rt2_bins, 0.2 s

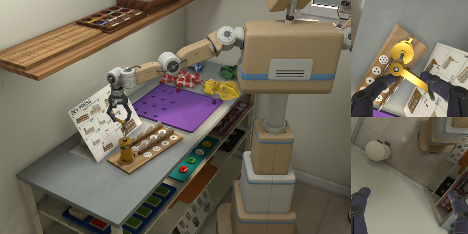R 360 -388 417, 0 0 -100, 0 100 0, 126, tips 0 -74 146, 0 74 147. L -125 787 247, 0 0 -100, 5 100 0, 37, tips 0 27 146, 0 -27 147. Base. Camera -1754 487 1285, 85 2 -53, 2 -100 0

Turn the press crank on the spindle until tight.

0 128 128 128 128 128 128 0 128 128 128 128 128 128 131 126 128 128 127 89 182 128 128 128 128 128 128 128 128 128
